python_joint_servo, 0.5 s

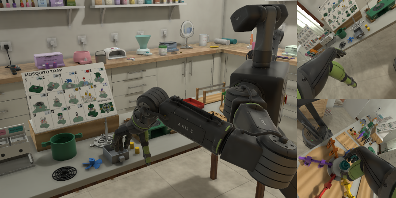R joints 2 117 -65 66 -3 84 38, 174 -638 126, -1 -1 -100, 31 95 -1, 44, tips 15 17 124, 21 76 126, 4 76 125, -12 77 122, -28 78 109. L joints 94 117 -77 122 107 -69 -15, 288 451 219, 0 0 -100, -94 35 0, 96, tips 15 12 123, 21 -106 124, 4 -106 125, -13 -107 122, -28 -104 102. Torso joints 351. Base. Camera -113 1055 646, 47 -82 -33, -87 -49 -2
right.servo_j([0.029, 2.040, -1.141, 1.157, -0.051, 1.469, 0.659])
right.gripper.move(0.044)
right.move_thumb(0.015, 0.017, 0.124)
right.move_index(0.021, 0.076, 0.126)
right.move_middle(0.004, 0.076, 0.125)
right.move_ring(-0.012, 0.077, 0.122)
right.move_little(-0.028, 0.078, 0.109)
left.servo_j([1.640, 2.043, -1.348, 2.128, 1.864, -1.204, -0.263])
left.gripper.move(0.096)
left.move_thumb(0.015, 0.012, 0.123)
left.move_index(0.021, -0.106, 0.124)
left.move_middle(0.004, -0.106, 0.125)
left.move_ring(-0.013, -0.107, 0.122)
left.move_little(-0.028, -0.104, 0.102)
torso.move(0.351)
base.move(0.000, 0.000, 0.000)

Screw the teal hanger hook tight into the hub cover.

right.servo_j([-0.217, 1.993, -0.745, 1.097, -0.504, 1.683, 0.190])
right.gripper.move(0.028)
right.move_thumb(0.015, 0.026, 0.123)
right.move_index(0.021, 0.071, 0.125)
right.move_middle(0.004, 0.074, 0.124)
right.move_ring(-0.012, 0.070, 0.122)
right.move_little(-0.028, 0.072, 0.109)
left.servo_j([1.640, 2.045, -1.348, 2.130, 1.864, -1.204, -0.263])
